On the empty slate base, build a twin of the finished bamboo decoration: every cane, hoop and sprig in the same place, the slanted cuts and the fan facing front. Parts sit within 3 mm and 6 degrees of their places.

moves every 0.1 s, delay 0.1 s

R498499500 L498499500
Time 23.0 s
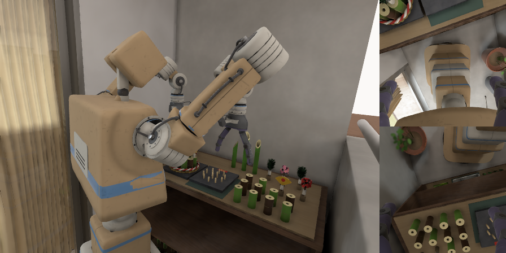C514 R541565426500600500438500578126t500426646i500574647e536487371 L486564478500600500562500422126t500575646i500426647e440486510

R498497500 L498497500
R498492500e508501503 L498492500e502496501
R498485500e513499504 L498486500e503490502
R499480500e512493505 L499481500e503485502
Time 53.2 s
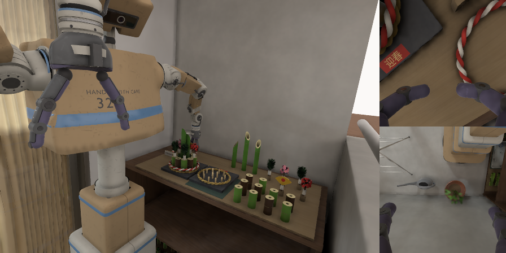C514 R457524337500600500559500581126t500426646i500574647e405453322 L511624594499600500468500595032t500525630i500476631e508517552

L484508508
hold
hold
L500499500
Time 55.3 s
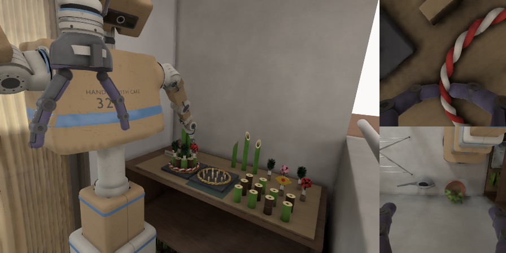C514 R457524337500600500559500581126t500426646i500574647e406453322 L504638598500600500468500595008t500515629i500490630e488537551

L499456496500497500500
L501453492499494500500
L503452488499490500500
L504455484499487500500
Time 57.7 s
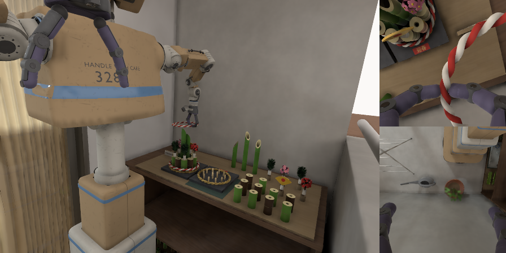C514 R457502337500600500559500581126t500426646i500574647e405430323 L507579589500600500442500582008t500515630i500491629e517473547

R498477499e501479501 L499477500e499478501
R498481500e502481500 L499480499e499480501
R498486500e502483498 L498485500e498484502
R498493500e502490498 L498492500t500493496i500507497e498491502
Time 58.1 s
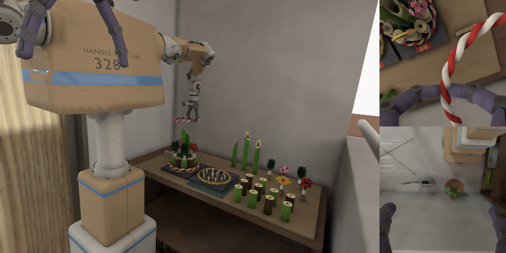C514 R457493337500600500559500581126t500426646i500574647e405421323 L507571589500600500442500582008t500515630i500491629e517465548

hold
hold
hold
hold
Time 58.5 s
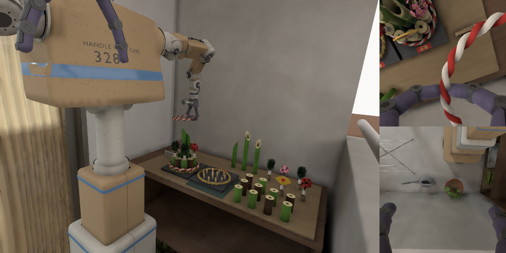C514 R457492337500600500559500581126t500426646i500574647e405421322 L507570589500600500442500582008t500515629i500490630e517464548

hold
B504502500
B513506500
R501499499 B523510500
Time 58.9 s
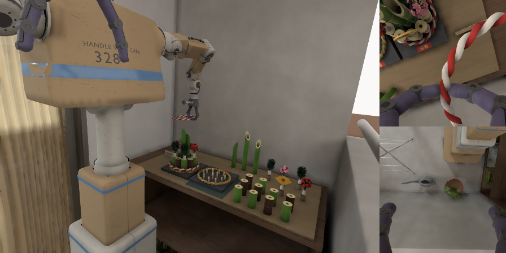C514 R458492337500600500559500581126t500426646i500574647e406421322 L508570589500600500442500582008t500515629i500490630e517464548

B531514500
B537517501
B539518501
B540518500
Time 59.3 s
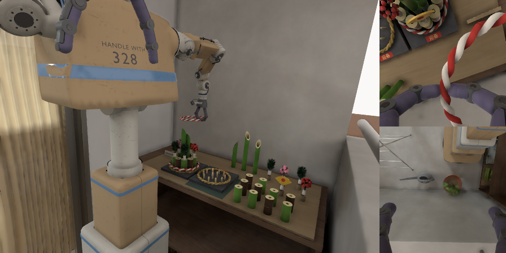C514 R474492334500600500559500581126t500426646i500574647e420421319 L523570586500600500442500582008t500515629i500490630e531464545

B536516500
B528513500
B519509500
B509504500
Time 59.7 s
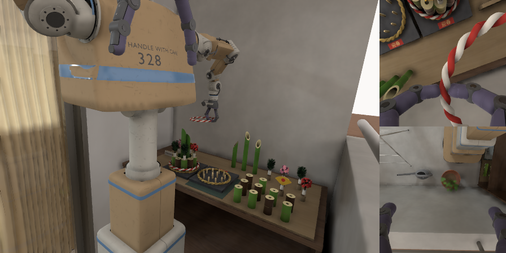C514 R490492331499600500559500581126t500426646i500574647e436421316 L539570583499600500442500582008t500515629i500490630e547464542

hold
hold
hold
hold
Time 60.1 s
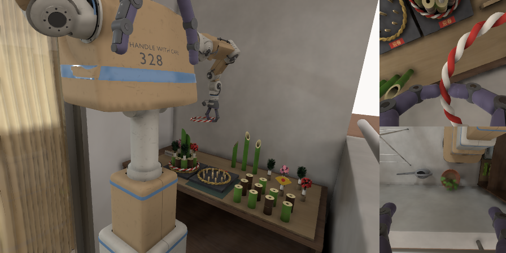C514 R489492331500600500559500581126t500426646i500574647e438421315 L539570583500600500442500582008t500515629i500490630e549464541

L502499499
hold
hold
hold
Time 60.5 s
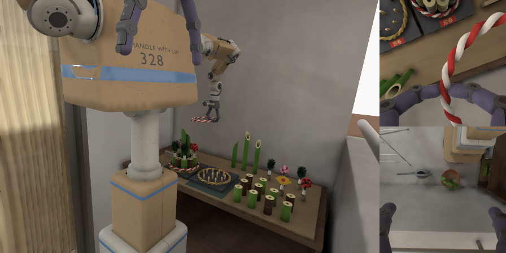C514 R491492331500600500559500581126t500426646i500574647e438421316 L540570582500600500442500582008t500515629i500490630e549464541

L499487496500497500500
L502475492500494500500
L504473486500489500500
L506476481500483500500
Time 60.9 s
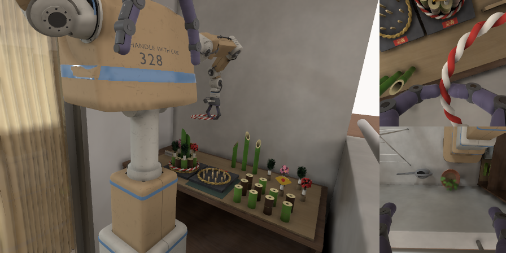C514 R490492331500600500559500581126t500426646i500574647e438421316 L541564580500600500437500578008t500515629i500490630e551459539

L506483479500481500500
R498499500 L506488478499481500500
L506492478499481500500
L506494478499481500500
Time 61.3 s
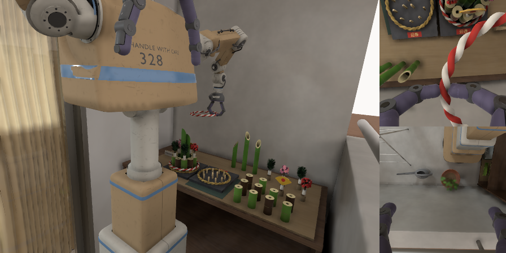C514 R490492331500600500559500581126t500426646i500574647e439421316 L544557570500600500416500554008t500515629i500490630e555447532

L506496478500481500500
L506497478500480500500
L506498478499480500500
L507498478499481500500e505492490
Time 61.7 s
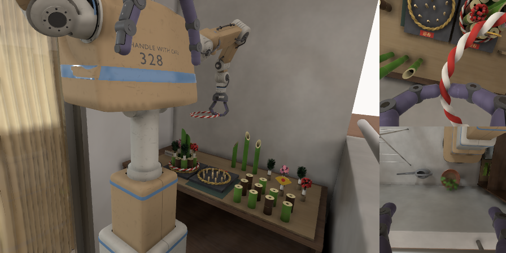C514 R491492331500600500559500581126t500426646i500574647e439421316 L547556561500600500405500531008t500515629i500490630e556442529

L507498478500481500500
L506499478500481500500
L506500478499481500500
L506501478499481500500
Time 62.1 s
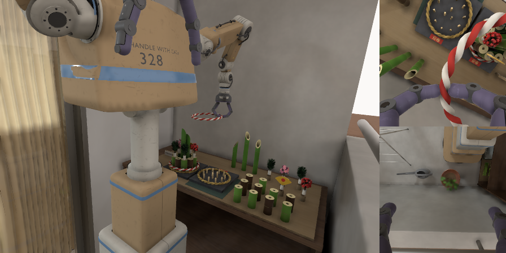C514 R491492331500600500559500581126t500426646i500574647e439421316 L550556552500600500400500502008t500515629i500490630e557438525

L506504478500481500500
L507507478500480500500
L507512477500480500500
L506519477500481500500
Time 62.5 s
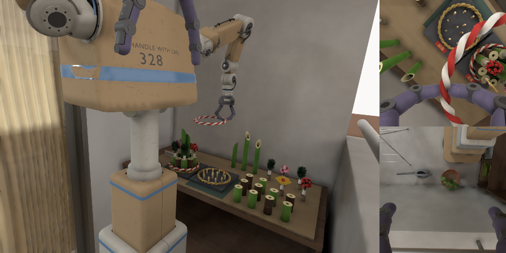C514 R490492331500600500559500581126t500426646i500574647e438421316 L553560542500600500404500473008t500515629i500490630e558436523

L505530480500483500500e506524509
L505541483500485500500e504536516
L503549488500489500500e498546522
L501553492500493500500
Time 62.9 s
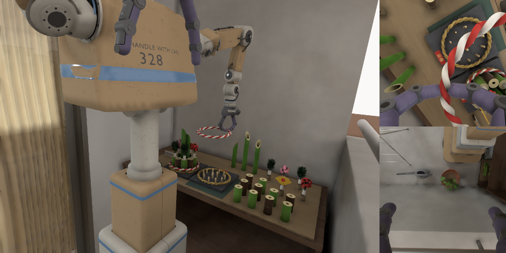C514 R491492331500600500559500581126t500426646i500574647e438420316 L556575534500600500413500450008t500515629i500490630e560446527

L500552494500495500500
L501552495500496499500
L501552495501496499500
L501548495501496500500
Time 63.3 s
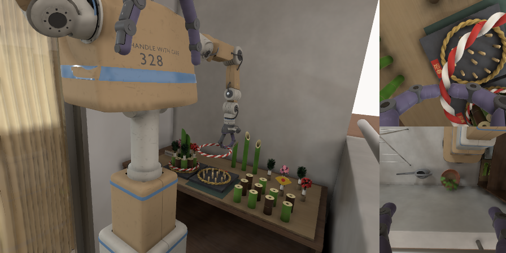C514 R490492331500600500559500581126t500426646i500574647e438421316 L557599532500600499417500444008t500515629i500490630e553470539

L500539495500497500500
L499527496500498499500
L499513497
hold
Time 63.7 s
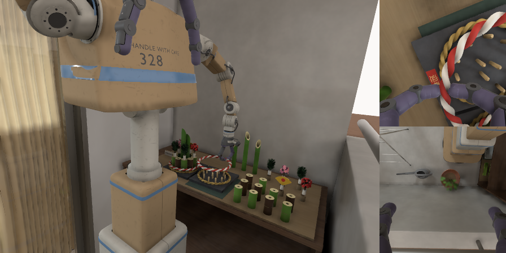C514 R490492331500600500559500581126t500426646i500574647e438421316 L557615530500600499420500440008t500515629i500490630e544490541

L499498500
hold
hold
hold
L499503501499497501500
